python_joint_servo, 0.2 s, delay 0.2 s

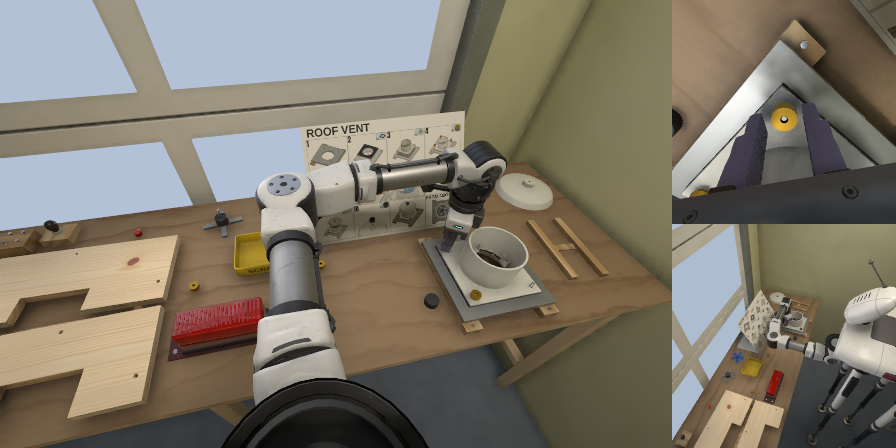R joints -12 88 88 96 -88 -92 34, 670 -315 68, 0 0 -100, 88 -48 0, 30. Torso joints 664. Base. Camera 250 -7 605, 68 -6 -73, -9 -100 0
arm.servo_j([-0.208, 1.530, 1.540, 1.678, -1.538, -1.606, 0.601])
arm.gripper.move(0.030)
torso.move(0.664)
base.move(0.000, 0.000, 0.000)

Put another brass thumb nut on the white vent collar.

arm.servo_j([-0.287, 1.639, 1.424, 1.765, -1.610, -1.698, 0.588])
arm.gripper.move(0.044)
torso.move(0.666)
